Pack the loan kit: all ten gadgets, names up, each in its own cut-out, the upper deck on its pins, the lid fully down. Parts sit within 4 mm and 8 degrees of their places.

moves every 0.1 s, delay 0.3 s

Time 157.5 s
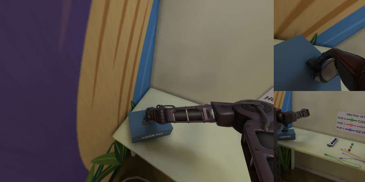C541 R518627330501600503479497598034t512515604i520562606m504561605r492534550l482534545e581557285

R499494499t500489500i500511500m500512500l500500501
R499485499t500488500i500513500m500513500r500500502l500500501
R498473499i500510500l500500501
R497464497r500500502l500500501
R493461491l500500501e501471497
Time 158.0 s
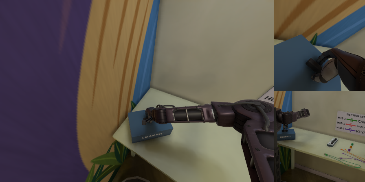C541 R518627330500600503479498598040t513513605i520566605m505566606r492534553l482533547e581556285

R487467480l500500501e497474499
R484478475
R484489476l501499501
R489497483
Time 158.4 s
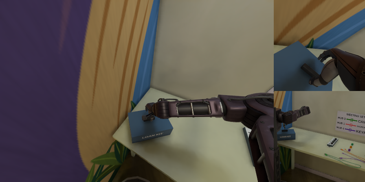C541 R517614329500600503479497598060t513503604i520575605m505576605r492534555l482533548e582548284

R494500491
hold
hold
hold
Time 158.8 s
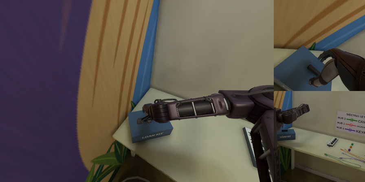C541 R512608320500600503479497598060t513503604i520575605m505576605r492534555l482533550e580543285

hold
hold
hold
hold
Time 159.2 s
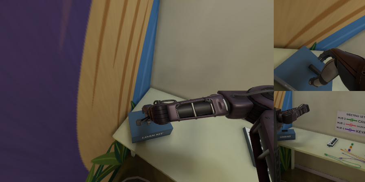C541 R511609319500600503479497598060t513503604i520575605m505576605r492534555l482532550e580544285

hold
hold
hold
hold
